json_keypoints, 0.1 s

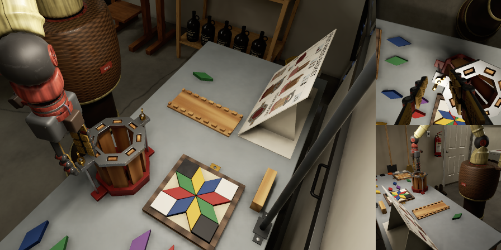R 519 -389 197, 1 1 -100, -29 96 0, 48. Base. Camera 908 -548 719, -33 57 -75, 84 53 3
{"arm": {"points": [518.1, -389.7, 317.0, 528.7, -421.7, 196.9, 508.7, -356.3, 197.1]}, "base": [0.0, 0.0, 0.000]}

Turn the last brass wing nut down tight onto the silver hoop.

{"arm": {"points": [518.7, -389.5, 317.0, 542.6, -413.6, 196.9, 495.4, -364.1, 197.1]}, "base": [-0.1, 0.1, 0.000]}
